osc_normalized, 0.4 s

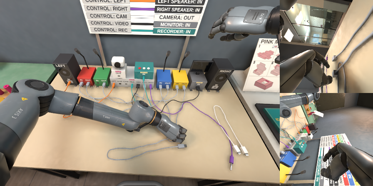R 554 -268 394, 73 -2 -69, 27 93 26, 11, tips 16 27 123, 25 65 125, 6 44 74, -13 41 67. L 357 -181 39, 24 -70 -68, 81 52 -25, 13, tips 17 -26 124, 25 -67 125, 6 -44 75, -13 -40 67. Base. Head 0 50. Camera 127 0 599, 64 0 -77, 0 -100 0

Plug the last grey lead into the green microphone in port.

[0.000, 0.000, 0.000, 0.000, 0.000, 0.000, 0.78, 0.000, 0.000, 0.000, 0.000, 0.000, 0.000, 0.000, 0.000, 0.000, 0.000, 0.000, 0.000, 0.012, -0.012, -0.117, -0.001, 0.001, 0.012, 0.73, 0.000, 0.000, 0.000, 0.000, 0.000, 0.000, 0.000, 0.000, 0.000, 0.000, 0.000, 0.000, 0.000, 0.000, 0.000, 0.000, 0.000]
